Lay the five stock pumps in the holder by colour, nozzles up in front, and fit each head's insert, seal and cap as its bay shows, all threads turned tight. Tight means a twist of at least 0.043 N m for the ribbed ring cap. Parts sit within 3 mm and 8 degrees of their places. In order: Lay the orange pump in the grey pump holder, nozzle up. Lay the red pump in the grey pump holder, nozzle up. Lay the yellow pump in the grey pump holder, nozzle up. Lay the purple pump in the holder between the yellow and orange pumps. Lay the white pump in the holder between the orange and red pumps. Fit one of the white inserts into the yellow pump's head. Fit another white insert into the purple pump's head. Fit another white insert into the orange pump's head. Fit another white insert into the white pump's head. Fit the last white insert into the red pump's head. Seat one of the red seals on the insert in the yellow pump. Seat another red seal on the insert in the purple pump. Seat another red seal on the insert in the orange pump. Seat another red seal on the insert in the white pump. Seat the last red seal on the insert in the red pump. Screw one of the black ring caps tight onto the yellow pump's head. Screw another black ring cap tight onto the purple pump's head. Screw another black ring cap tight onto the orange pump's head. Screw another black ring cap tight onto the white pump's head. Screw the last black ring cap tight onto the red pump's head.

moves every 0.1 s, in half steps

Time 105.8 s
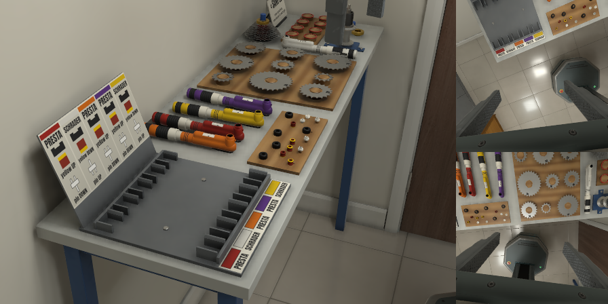C532 R571584589500600500559500581128e648530624 L548578454500600500559500581128e597529387

R504498501 L504498501
B501502501
B502509503
B505518506
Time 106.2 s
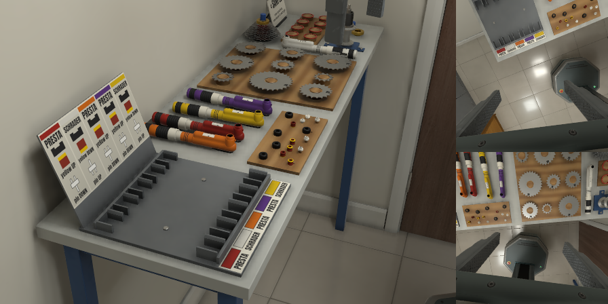C532 R569584588500600500558500581128e646530623 L547578453500600500558500581128e596529386

B507528509
B509536513
B511544515
B513550517
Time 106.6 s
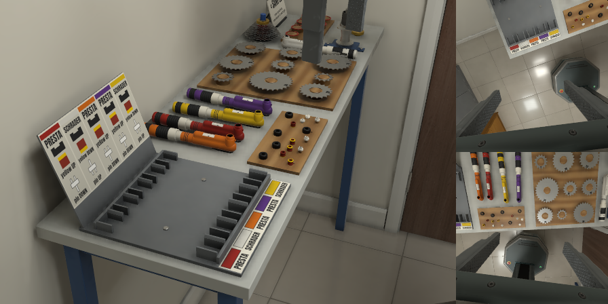C532 R553584572500600500555500583128e631530611 L536578436500600500555500583128e589529373

B514555519
B515559521
B515562522
B516564523
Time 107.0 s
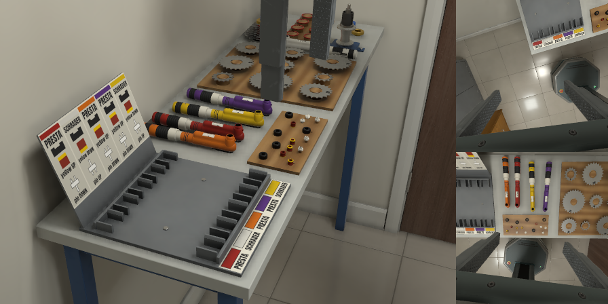C532 R528584545500600500550500587128e605530591 L520578409500600500550500587128e578529350

B516564523
B516563522
B515561521
B514557520
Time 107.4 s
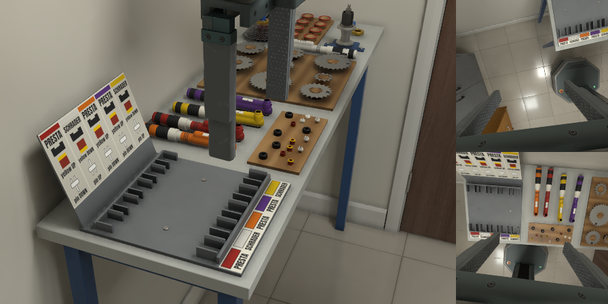C532 R505584516500600500544500590128e578530567 L506578380500600500544500590128e567529325

B513551518
B511545516
B510538514
B508530511
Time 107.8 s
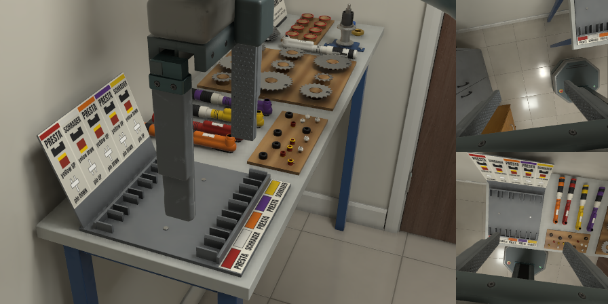C532 R490584495500600500540500592128e560530548 L497578359500600500540500592128e560529306

B506521508
B503512504
hold
hold
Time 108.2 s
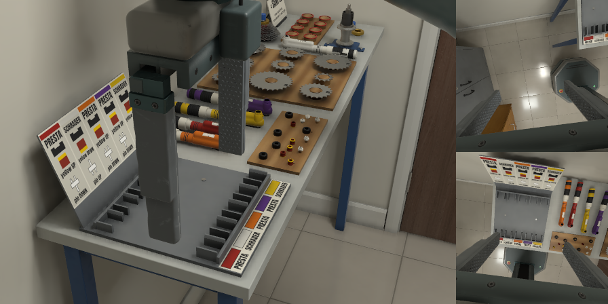C532 R487584491500600500539500592128e555530542 L495578354500600500539500592128e558529300

hold
hold
hold
hold
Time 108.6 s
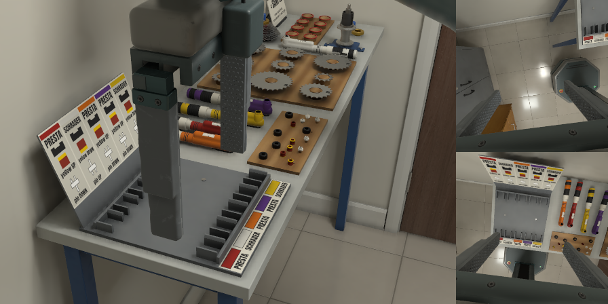C532 R487584491500600500539500592128e554530542 L495578354500600500539500592128e558529300

hold
hold
hold
hold
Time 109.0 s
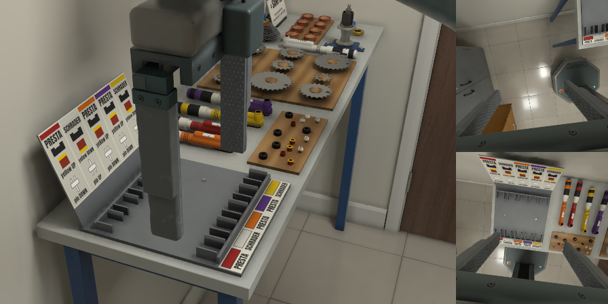C532 R487584491500600500539500592128e554530542 L495578354500600500539500592128e558529300

hold
hold
R515512509500500500462
R530530522
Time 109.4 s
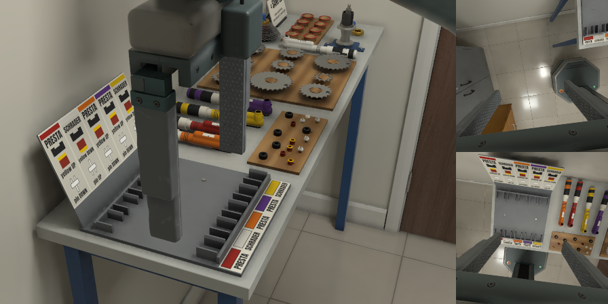C532 R488585491500600500539500592107e554530542 L495578354500600500539500592128e558529300

R550554538
R566574549
R575586557500498500500
R580592560e546538590
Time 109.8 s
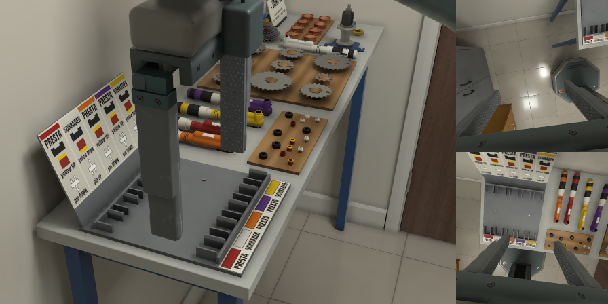C532 R497597499500600500539500592090e560534554 L495578354500600500539500592128e558529300

R581594558e549540587
R583594558500498500500e552540583
R583596558e550546579
R582596560e553548577
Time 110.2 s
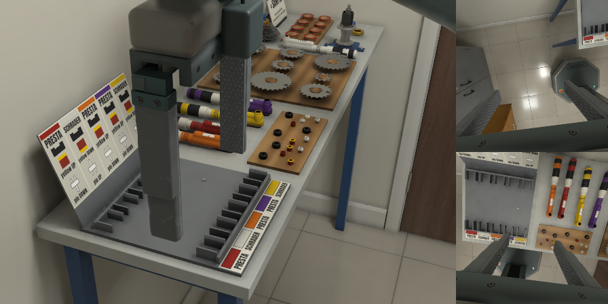C532 R509612508499600501538500593090e568540567 L495578354500600500539500592128e558529300

R582594560498498498500e553552573
R579590558e554552569
R568576549e547546556
R552558538500498500500e537534542
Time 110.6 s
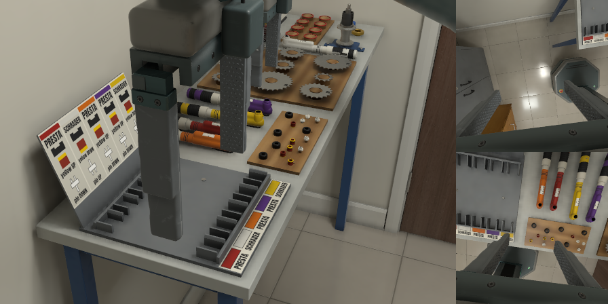C532 R521626517500600500537500593090e576548579 L495578354500600500539500592128e558529300

R534536523
hold
hold
hold
